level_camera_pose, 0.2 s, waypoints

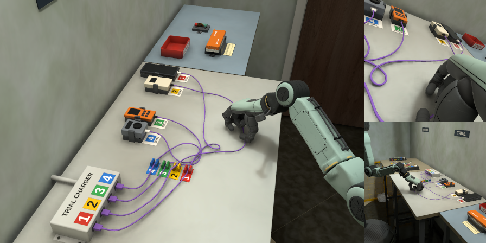R 183 768 901, -14 99 -2, -61 -7 79, 16, tips 22 31 128, 23 81 131, 8 52 89, -13 48 80. Base. Camera 1620, 0 62 78, 100 -1 0
R546692475486599498439493579016t500500500i500500500m500500500r500500500 B500500500

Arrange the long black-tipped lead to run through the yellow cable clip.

R545685474486599498439493579009t500505500i501495500m499500500r500500499
